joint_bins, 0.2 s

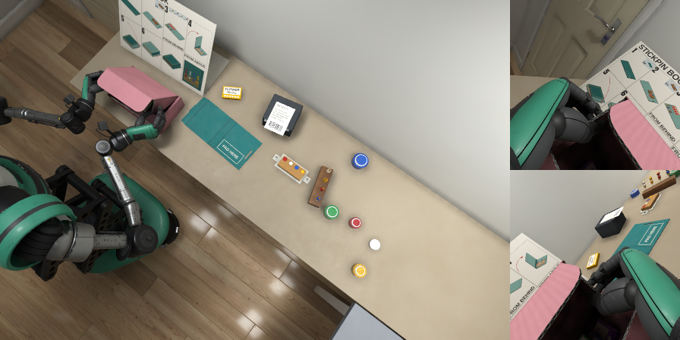R joints 25 34 -52 123 -40 -82 154, 527 -114 124, 90 35 -28, 37 -93 1, 4, tips 14 38 124, 20 58 127, 3 55 127, -12 50 120, -27 49 110. L joints 34 32 -61 120 -39 -89 158, 530 93 127, 91 -32 -27, -33 -94 0, 0, tips 15 -40 124, 21 -55 126, 3 -54 126, -12 -53 122, -27 -51 108. Torso joints 232. Base. Camera 365 -671 1162, 18 13 -97, 60 -80 0

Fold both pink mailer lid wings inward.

127 128 128 129 127 127 128 15 128 127 128 128 130 128 127 129 128 128 130 128 128 130 128 128 128 128 128 128 128 128 0 128 128 128 128 128 128 128 128 128 128 128 128 128 128 128 128 128 128 128
